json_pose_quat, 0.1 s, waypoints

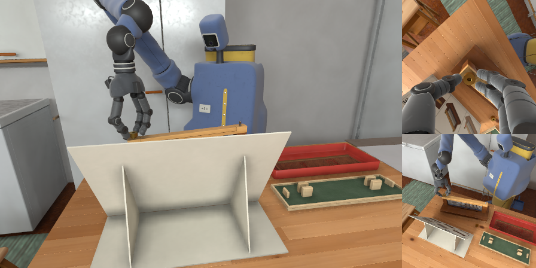R 720 -75 1041, -1 0 -100, -98 19 1, 30, tips 0 -27 176, 15 26 178, -15 25 178. Base. Camera 1318 403 1283, -87 -36 -33, -37 93 -2
{"arm": {"position": [0.720, -0.075, 1.041], "rotation": [0.006, 0.636, -0.772, -0.002], "gripper": 0.030, "thumb": [0.000, -0.027, 0.176], "index": [0.015, 0.026, 0.178], "middle": [-0.015, 0.025, 0.178]}, "base": [0.000, 0.000, 0.000]}

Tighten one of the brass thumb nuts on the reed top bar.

{"arm": {"position": [0.719, -0.074, 1.041], "rotation": [0.003, 0.891, -0.454, -0.002], "middle": [-0.015, 0.024, 0.178]}}
